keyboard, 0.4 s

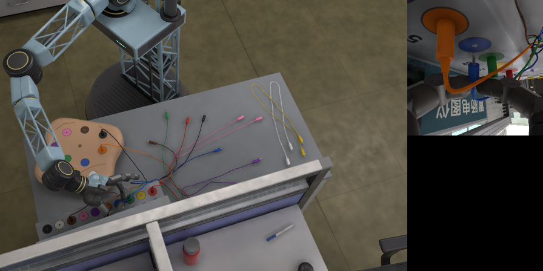R -189 1674 622, 73 68 -6, 16 -9 98, 4, tips 0 -16 158, 30 95 176, 0 11 160, -30 95 176. Base. Camera 1811, 5 88 48, 100 -6 0

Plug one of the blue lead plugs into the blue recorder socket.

> a2 f10 w1 x4
